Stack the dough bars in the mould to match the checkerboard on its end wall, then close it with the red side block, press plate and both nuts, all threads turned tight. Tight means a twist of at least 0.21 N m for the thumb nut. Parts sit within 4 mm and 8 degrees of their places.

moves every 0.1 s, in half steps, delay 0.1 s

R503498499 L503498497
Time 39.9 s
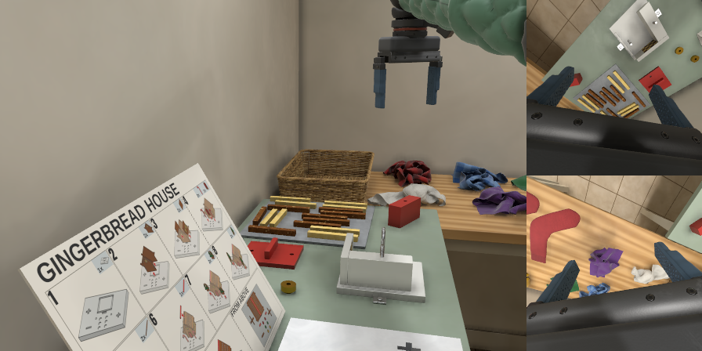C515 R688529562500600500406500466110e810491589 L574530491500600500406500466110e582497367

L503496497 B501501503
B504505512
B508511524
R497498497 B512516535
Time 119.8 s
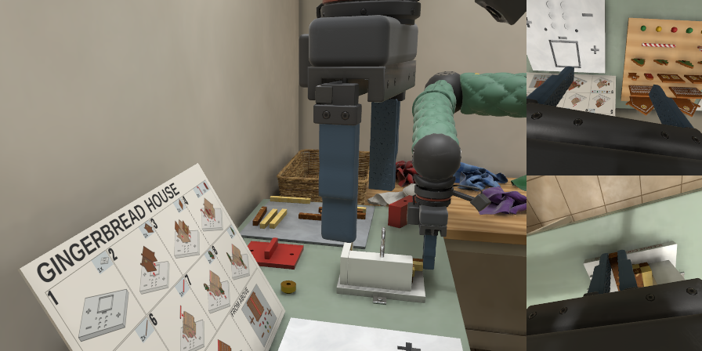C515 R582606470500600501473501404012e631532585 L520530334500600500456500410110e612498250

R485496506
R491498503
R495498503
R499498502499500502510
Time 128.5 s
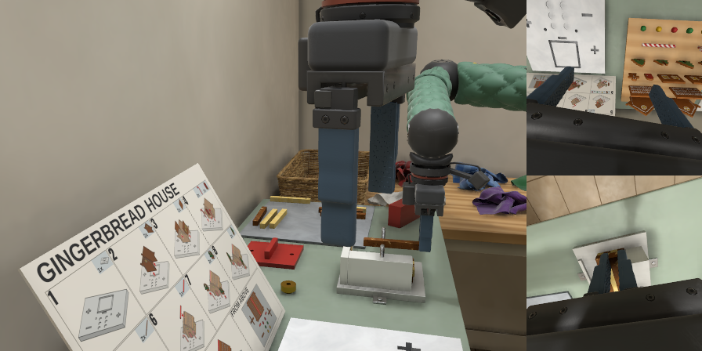C515 R578596462501600501473501404012e624526578 L519530334501600500456500410110e612497250

R504522501499498502500
hold
hold
hold
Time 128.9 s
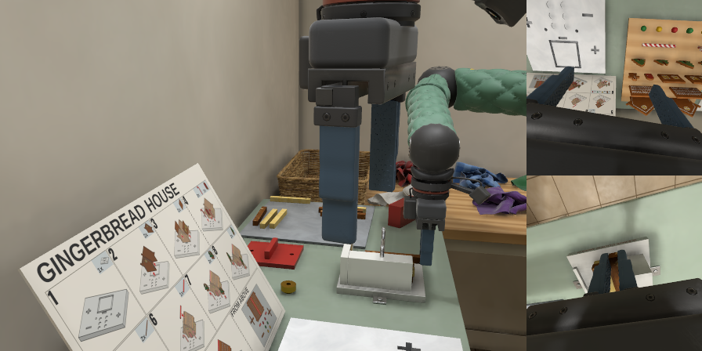C515 R578600462500600500474500404012e624528578 L520529334500600500456500410110e612497250

hold
hold
hold
R503496503
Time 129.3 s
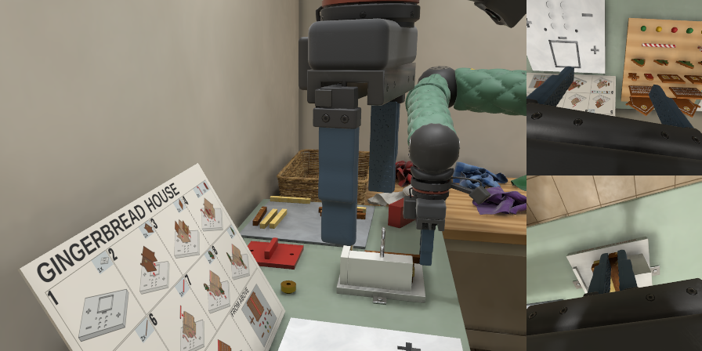C515 R578600462500600500474500404012e624528578 L520530334500600500456500410110e612497250

hold
hold
hold
R499504497e490500491
R494512494
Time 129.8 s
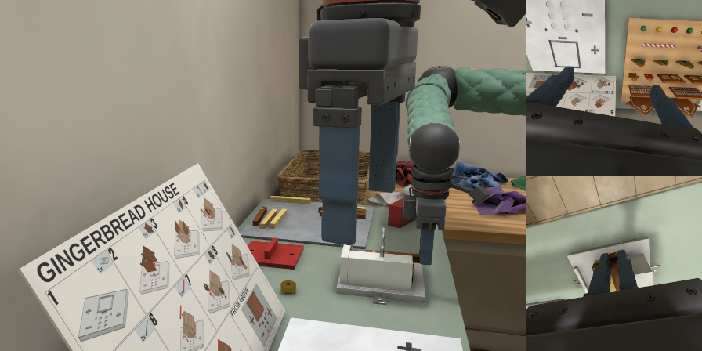C515 R578600462500600500474500404012e624527578 L520529334500600500456500410110e612497250

R492512493
R493508496
hold
R500498500498500499510
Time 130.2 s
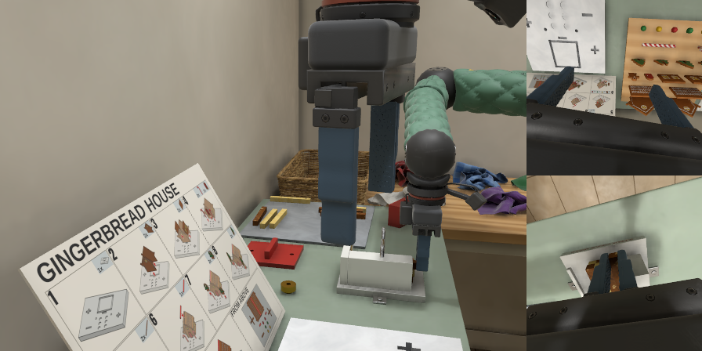C515 R576602461500600500474500404012e622528577 L519530334500600500456500410110e612497250

hold
R502498501500500500500
hold
hold
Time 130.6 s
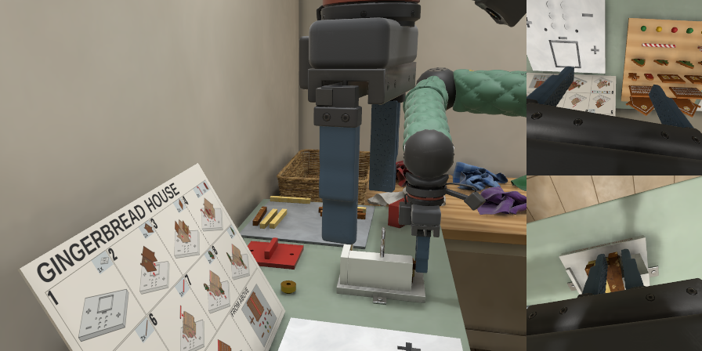C515 R576602461500600500474500404022e622528577 L520529334500600500456500410110e612497250

hold
hold
R502476501
R501452504
R496426518
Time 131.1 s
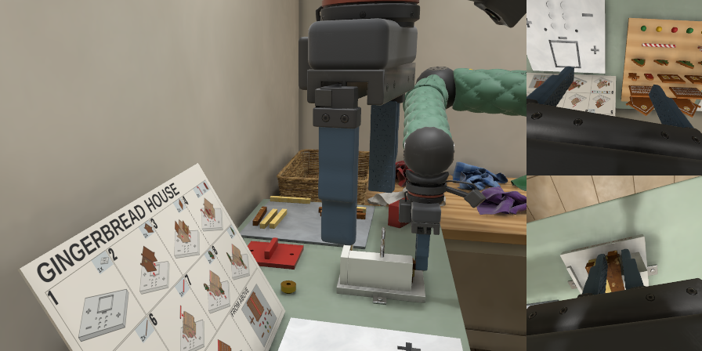C515 R576598461500600500474500404022e622526577 L520529334500600500456500410110e612497250

R493418535
R482436568
R475470595
R468494612e560500549
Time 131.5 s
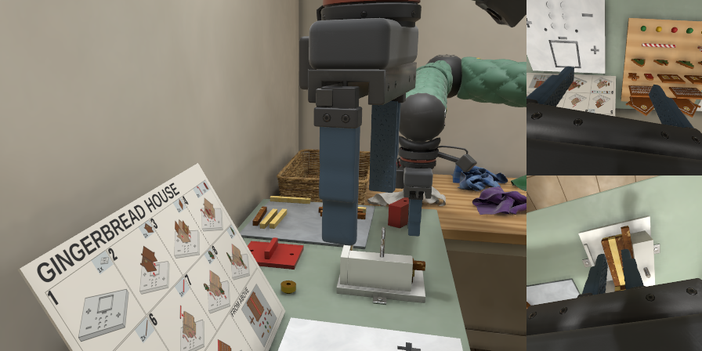C515 R572586473500600500474500404022e631520585 L520529334500600500456500410110e612497250

R467504615e560502547
R467508613
R469508610
R467508613
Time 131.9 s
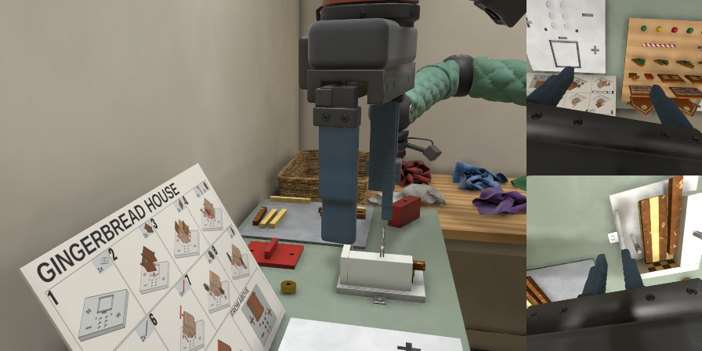C515 R565588497501600500474500404022e645521594 L520529334500600500456500410110e612498250

R469508610
R467510613
R469508610e534510519
R469508610499502502500e530508516
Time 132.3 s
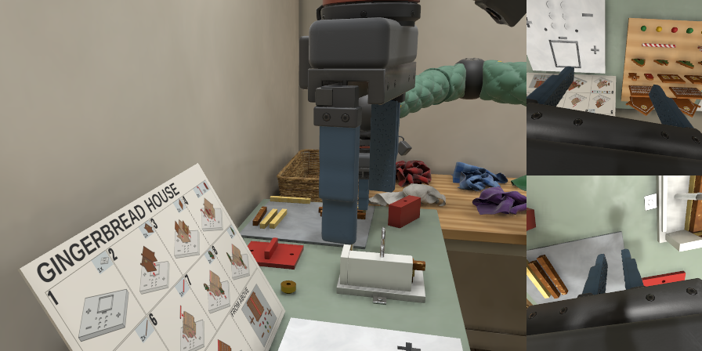C515 R558590520501600500474500404022e655524600 L520529334500600500456500410110e612497250

R467508609e523506512
R467510613
R467508613502500501500
R467510613
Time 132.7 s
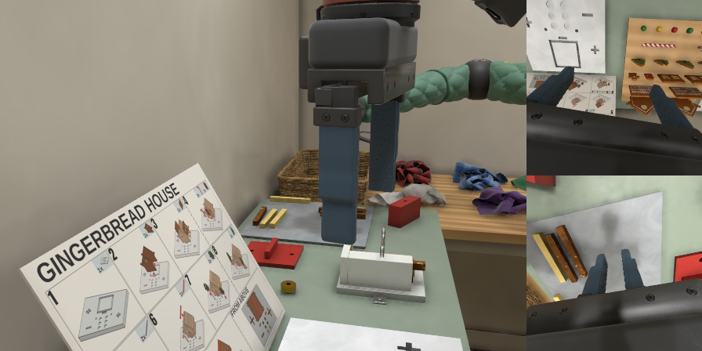C515 R551592543500600499473499404022e662525604 L520529334500600500456500410110e612497250

R468508612
R469506610
R467506613e496508499
R469508610e489506494
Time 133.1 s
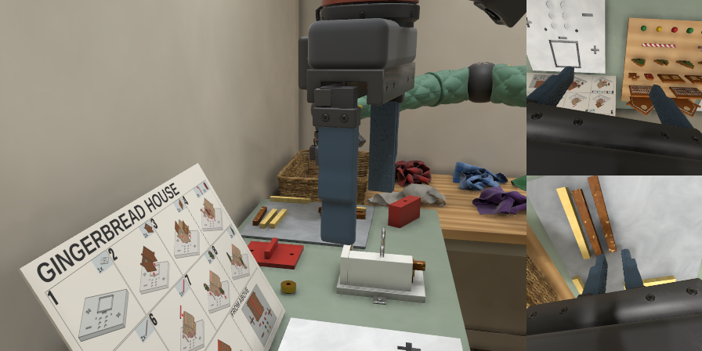C515 R543595566500600499473500404022e664527605 L520529334500600500456500410110e612497250

R469510610e484508493 Le484512505
R470520606e476520490
R470522591e474518489
R484538562e474522489
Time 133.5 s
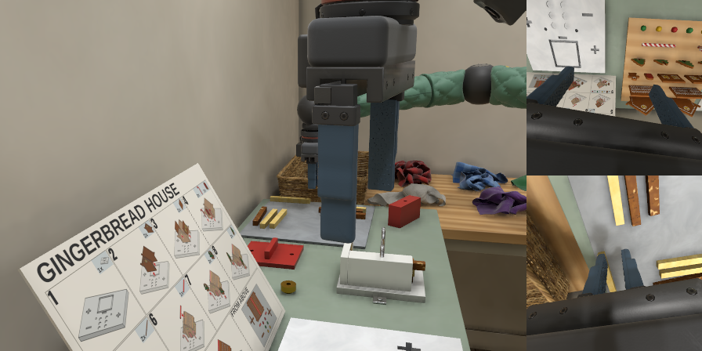C515 R537599588500600499473500404022e662529604 L520529334500600500456500410110e612497250

R493536529
R500520506
hold
hold
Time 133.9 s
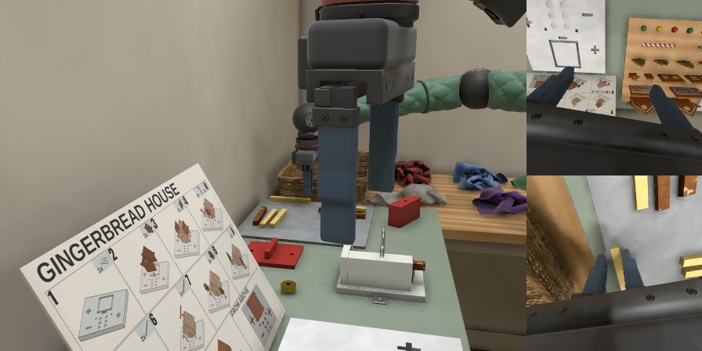C515 R536604591500600500473500404022e661531604 L519529334500600500456500410110e613497250

hold
hold
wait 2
R501498498
hold
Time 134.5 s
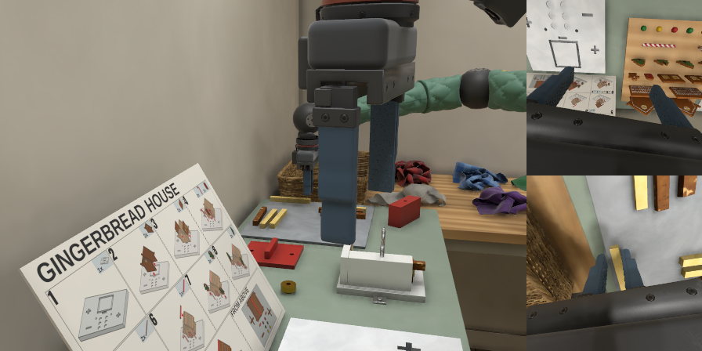C515 R536604591500600500473500404022e661531604 L520529334500600500456500410110e612497250

hold
hold
R504512501500502500500
R504526501
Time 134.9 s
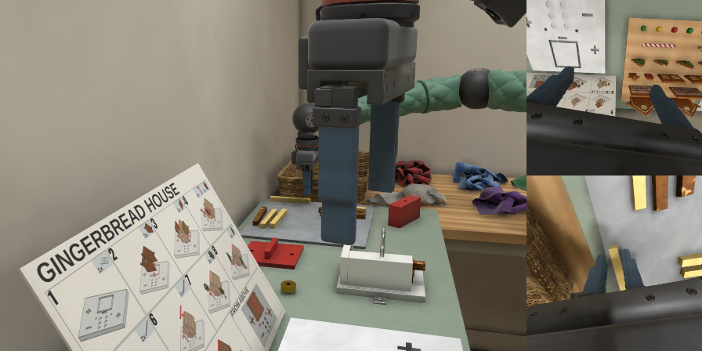C515 R535604591500600500472500404022e661531603 L520529334500600500456500410110e612497250

R504532501
R502526501
R502514501
R502504501
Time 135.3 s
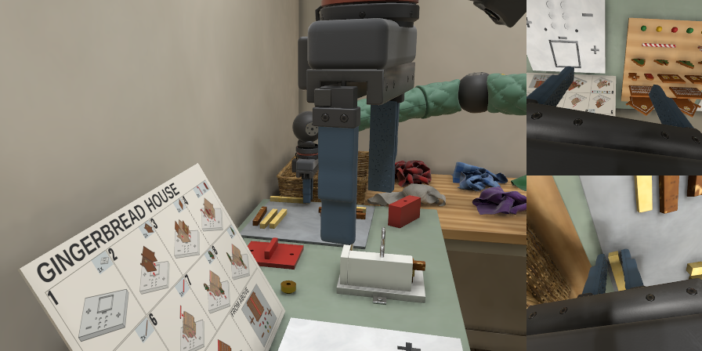C515 R535611591500600500472500404022e660534603 L519529334500600500456500410110e612497250

hold
R502498501499500502489
hold
hold
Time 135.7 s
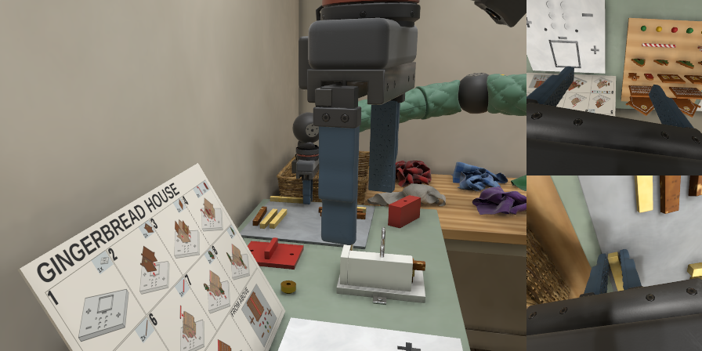C515 R535611591500600500472500404013e661534603 L520529334500600500456500410110e612497250

R504498501500500500497
hold
hold
R503478497
R506458489
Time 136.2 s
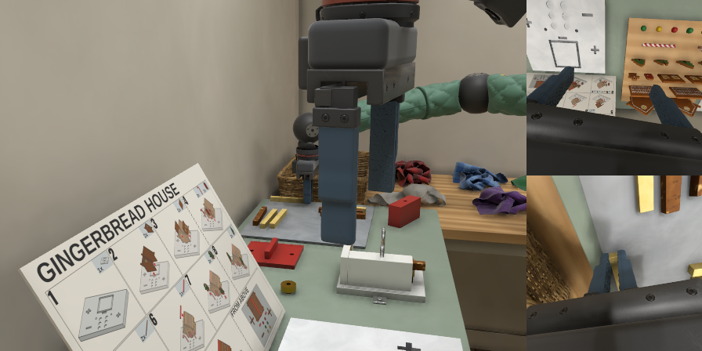C515 R536610591500600500472500404012e661533603 L519529334500600500456500410110e612497250

R518450457
R532456426
R540468402
R544476397
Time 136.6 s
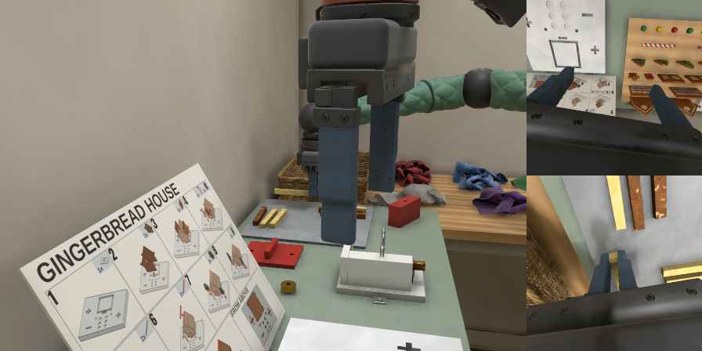C515 R540601578499600500472500404012e664530605 L520529334500600500456500410110e613497250

R544480390e498492499
R544480392e490488497 Le486504504
R544482392e485488493
R545484393
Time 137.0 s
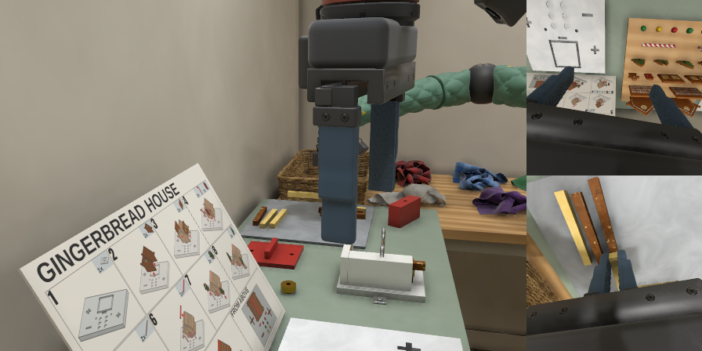C515 R549598556499600500472500404012e665527605 L520530334500600500456500410110e613497250

R544480390
R544476390
R544480390
R544480390
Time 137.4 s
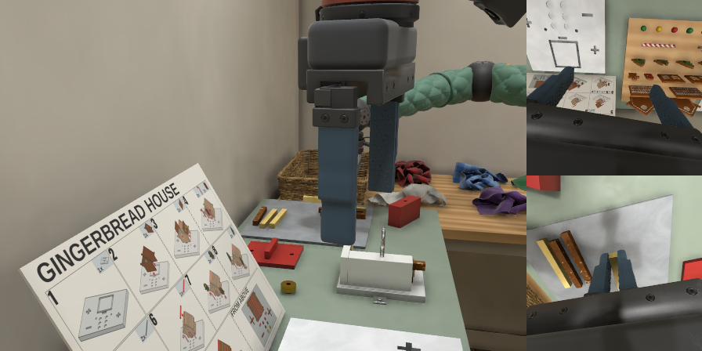C515 R557594533499600500472500404012e662525604 L520529334500600500456500410110e612497250

R544482390
R543482394e453492476
R545482393e450486473
R543480394500498500500
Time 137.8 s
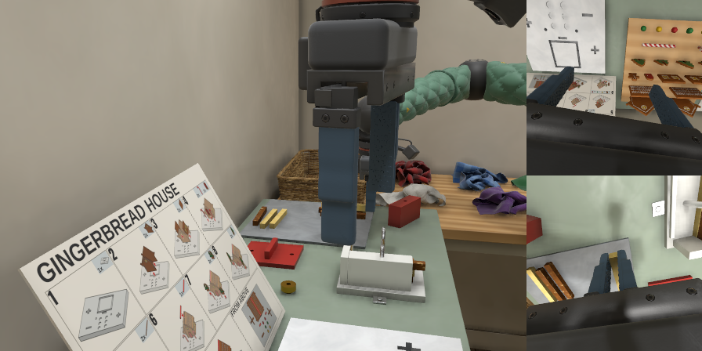C515 R566590511499600500472500404012e655523600 L519529334500600500456500410110e612496250

R546482391
R544478392
R543480394
R544482392498500499500
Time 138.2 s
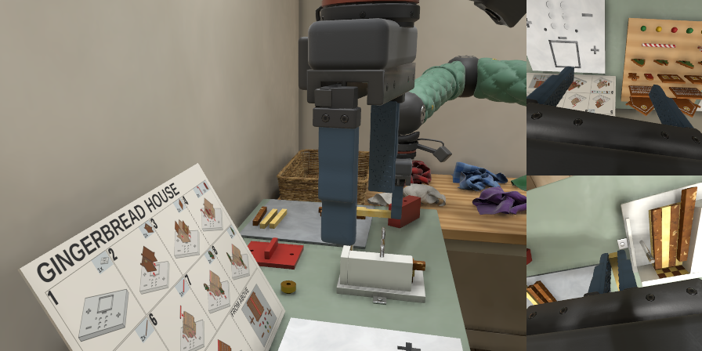C515 R575587488500600501473501404012e643521593 L520529334500600500456500410110e612497250

R543488394e430492450
R542500396
R535532417
R526564445
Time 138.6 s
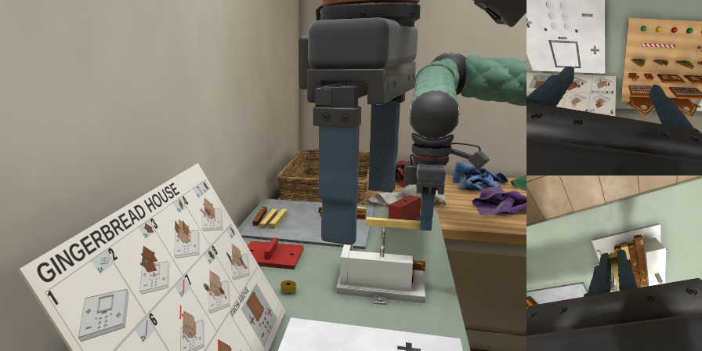C515 R582589467500600500473500404012e630521583 L520530334500600500456500410110e612496250

R514564475
R506548494
R502524501
R502508501
